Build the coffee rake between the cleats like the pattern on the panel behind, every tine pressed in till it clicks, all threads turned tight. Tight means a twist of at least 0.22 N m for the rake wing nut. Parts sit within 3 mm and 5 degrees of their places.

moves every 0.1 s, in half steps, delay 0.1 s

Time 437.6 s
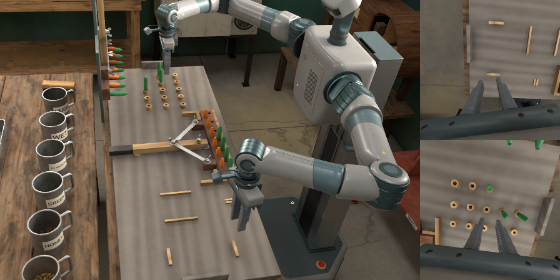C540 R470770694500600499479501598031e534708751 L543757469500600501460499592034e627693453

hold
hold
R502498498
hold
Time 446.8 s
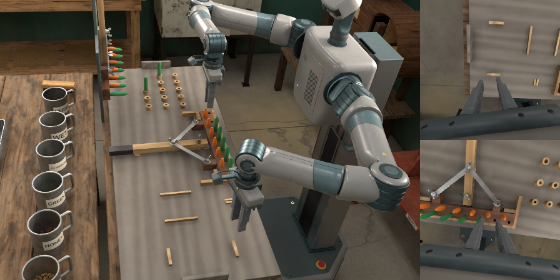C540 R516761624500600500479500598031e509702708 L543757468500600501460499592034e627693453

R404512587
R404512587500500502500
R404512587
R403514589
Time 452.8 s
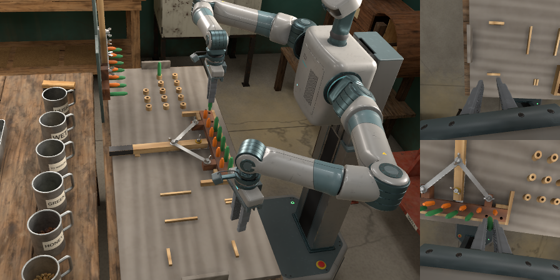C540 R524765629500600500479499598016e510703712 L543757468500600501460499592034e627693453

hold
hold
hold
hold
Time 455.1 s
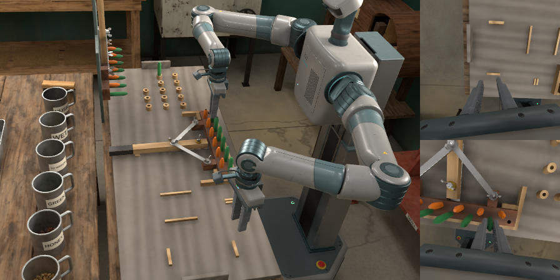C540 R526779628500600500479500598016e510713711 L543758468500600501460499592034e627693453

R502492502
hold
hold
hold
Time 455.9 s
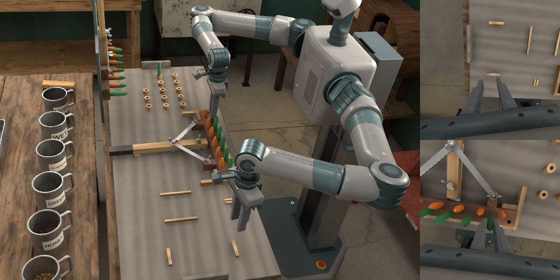C540 R526779628500600500478500598031e510713711 L543757468500600501460499592034e627693453

R502500502
R502476502
R502434502e496452499
R496402510 Le494496501
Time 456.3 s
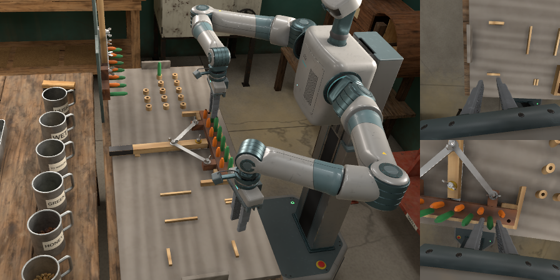C540 R526775628500600500479500598031e509710711 L543757468500600501460499592034e627693453

R488396522
R472422546
R451458571
R435488594
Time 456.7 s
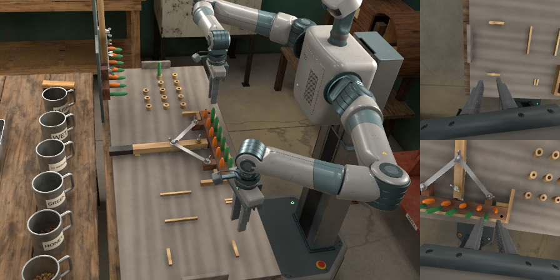C540 R522761634500600500478500598031e512700718 L543757468500600501460499592034e627693453

R425504605
R424512611
R424514611
R424514611
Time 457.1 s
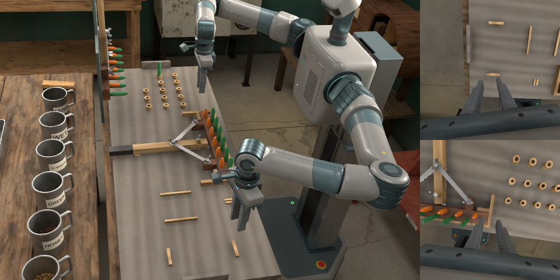C540 R509762651501600500478500598031e521703735 L543757469500600501460499592034e627693453

R422514610
R422514612e549508565
R424512611e549504559
R424512611e544502550
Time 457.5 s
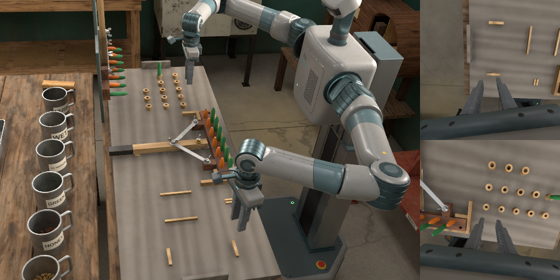C540 R495765670501600500478500598031e530705747 L543757468500600501460499592034e627693453

R424512611e538502541
R422512610
R422512610
R422512610
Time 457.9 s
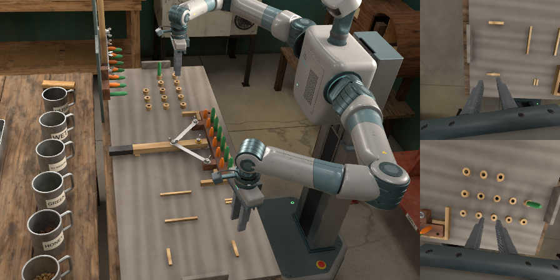C540 R482767688501600500478500598031e536706753 L543757469500600501460499592034e627693453

R422514610
R422514608
R422512608
R438508589
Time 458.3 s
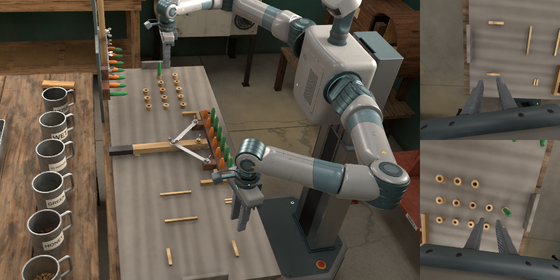C540 R468770707501600500478501598031e538707755 L543757469500600501460499592034e627693453

R462504556
hold
hold
hold
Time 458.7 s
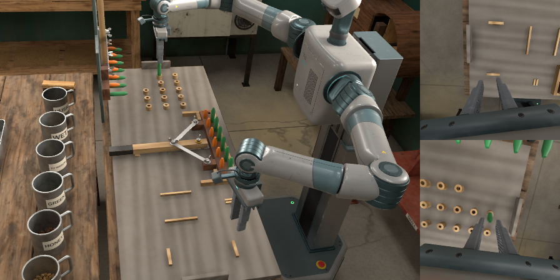C540 R463770714500600500478500598031e538707755 L543757469500600501460499592034e627693453

hold
hold
R502498498
R503498496
hold
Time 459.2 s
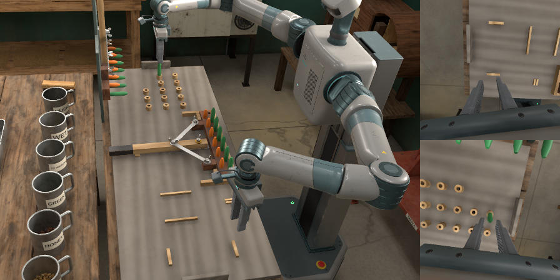C540 R463770714500600500479500598031e538707755 L543757469500600501460499592034e627693453

hold
hold
hold
R502522502
R502544502
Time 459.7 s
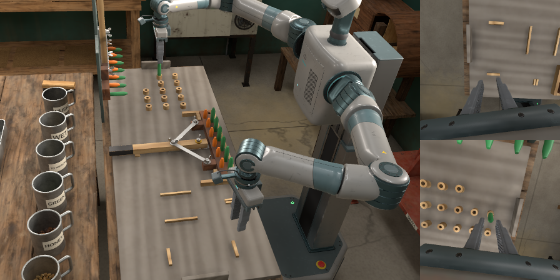C540 R463771713500600500478500598031e538707755 L543757469500600501460499592034e627693453

R501564504
R499562504
R500544502
R500522502
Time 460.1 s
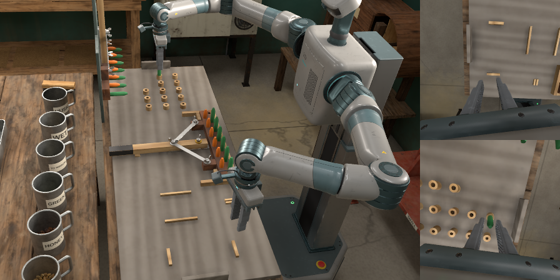C540 R463781714500600500479500598031e538711755 L543757469500600501460499592034e627693453

hold
R502498500500500502470
Re496496497
hold
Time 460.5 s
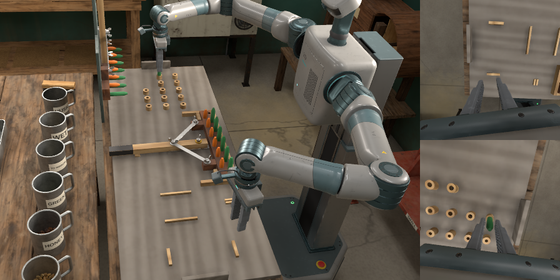C540 R463782714500600500478500598016e538711755 L543757469500600501460499592034e627693453

R502498500
R504492501
R504454499
R507414495
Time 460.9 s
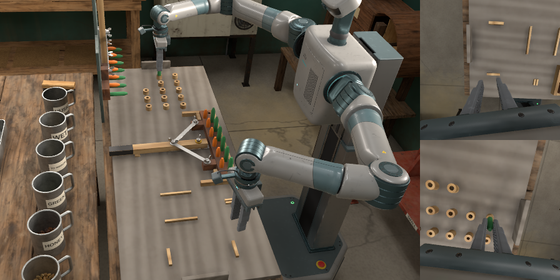C540 R463780714499600500479500598016e538710755 L543757469500600501460499592034e627692453

R523402476
R543418453
R564454426
R579482406e496492497
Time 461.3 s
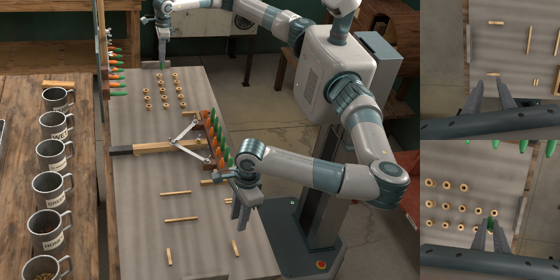C540 R469766707499600500479499598016e539706756 L543757469500600501460499592034e627692453

R590498394498500498500e491496492
R594504391e486498487
R595506389e481502482
R595506389
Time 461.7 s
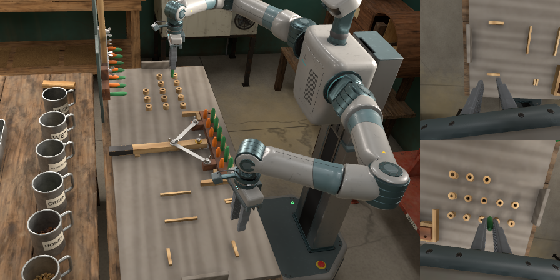C540 R483767689499600501479499598016e538705755 L543757469500600501460499592034e627693453

R595504389
R595506389
R595506389
R595506389
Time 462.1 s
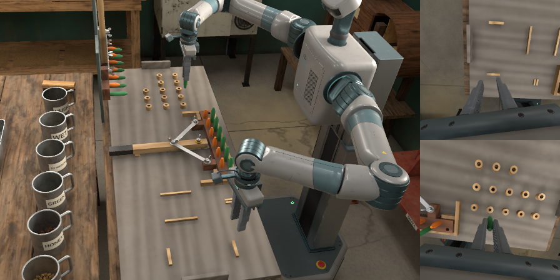C540 R499768671499600500479499598016e532706749 L543757469500600501460499592034e627693453

R595504389e441500429
R595504389
R594504391
R589504396
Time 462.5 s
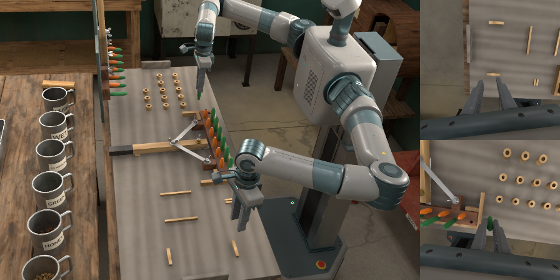C540 R515769651499600500479499598016e522706736 L543757468500600501460499592034e627693453

R565504428
R535502463
hold
hold
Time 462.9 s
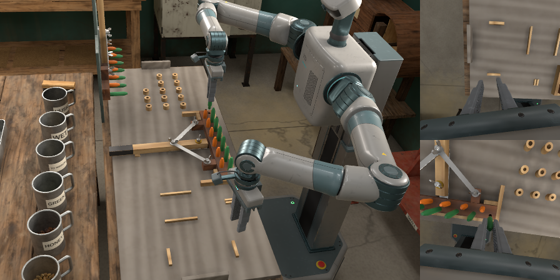C540 R523769642500600500479500598016e516707727 L543758468500600501460499592034e627693453

hold
hold
hold
R502516502
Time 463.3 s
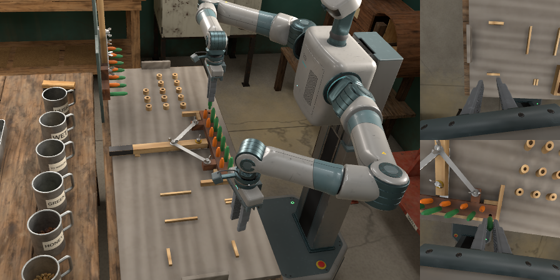C540 R523769642500600500479500598016e516707727 L543757468500600501460499592034e627693453

R504534503
R503542505
R501538504
R502534502
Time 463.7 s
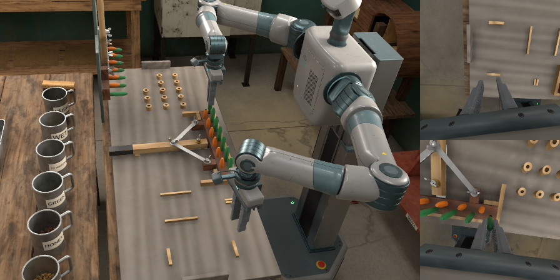C540 R523775642500600500479500598016e516711727 L543757468500600501460499592034e627693453

R502536502
R502536500
R502536502e502516498
R502528500
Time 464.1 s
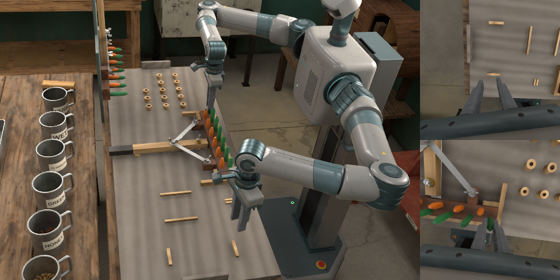C540 R523780642500600500479500598016e517714727 L543757469500600501460499592034e627693453

R502524500
R502510500
R502494500
R502490500
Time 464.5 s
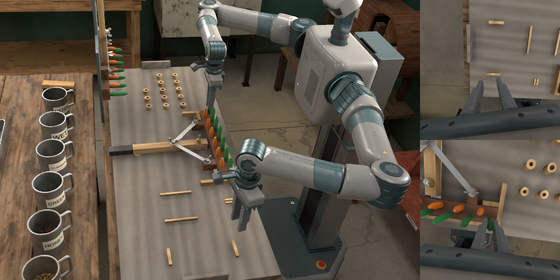C540 R523780642500600500479500598016e517713727 L543758468500600501460499592034e627693453

hold
hold
hold
hold
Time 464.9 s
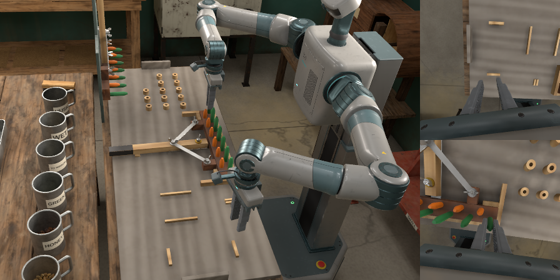C540 R523779642500600500479500598016e516713727 L543757468500600501460499592034e627693453

hold
hold
R502496502498500500515
hold
hold
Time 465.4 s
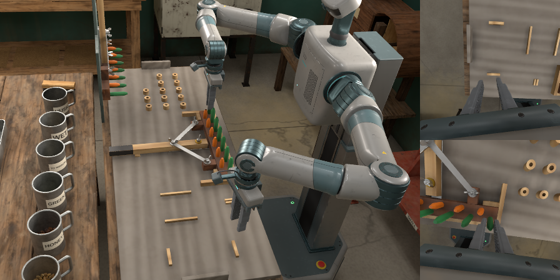C540 R523779642500600500479500598031e517712727 L543757468500600501460499592034e627693453

hold
R501478506500500500530
R500438514
R493410537
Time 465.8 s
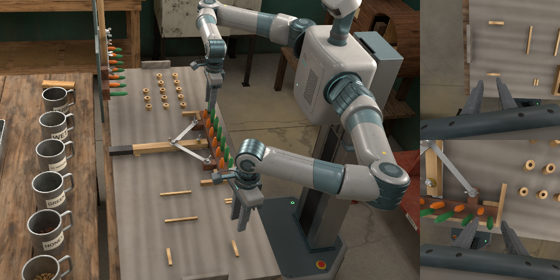C540 R522775643500600500479500598061e517711728 L543757468500600501460499592034e627693453

R487410573
R482426604
R476440624e580470611
R475444630e587474606
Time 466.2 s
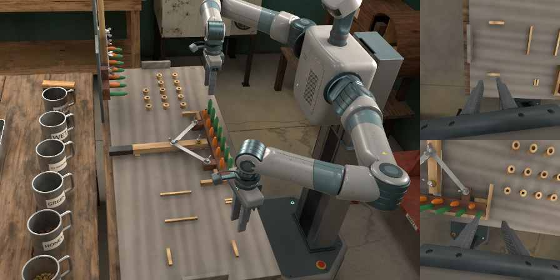C540 R519762657500600499479500598061e526703742 L543757468500600501460499592034e627693453

R473444629e589478597
R480454606e573486572
R488470567
hold
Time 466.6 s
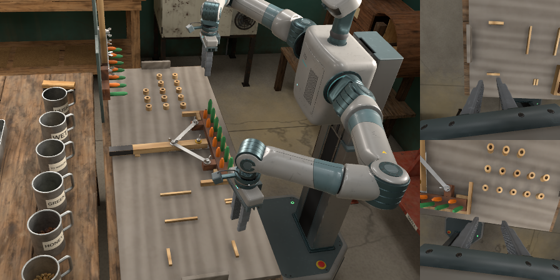C540 R516754676500600499479501598061e539700756 L543757469500600501460499592034e627693453

hold
R500500500
hold
hold
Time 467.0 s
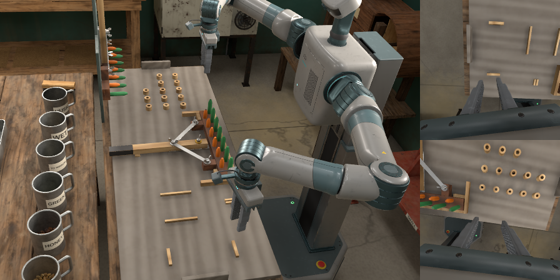C540 R515753676500600500479500598061e540700757 L543757468500600501460499592034e627693453

hold
hold
R502500502
hold
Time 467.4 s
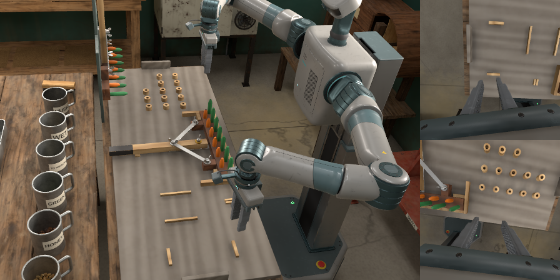C540 R515753676500600500479500598061e540700757 L543757469500600501460499592034e627693453

hold
hold
hold
hold
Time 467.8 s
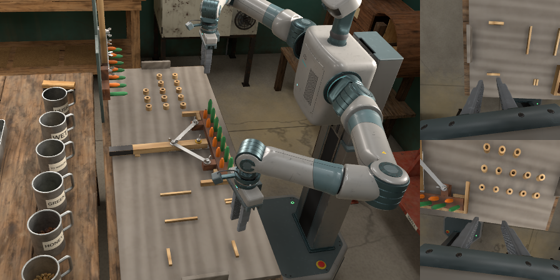C540 R515754676500600500479500598061e540700757 L543757469500600501460499592034e627693453

done
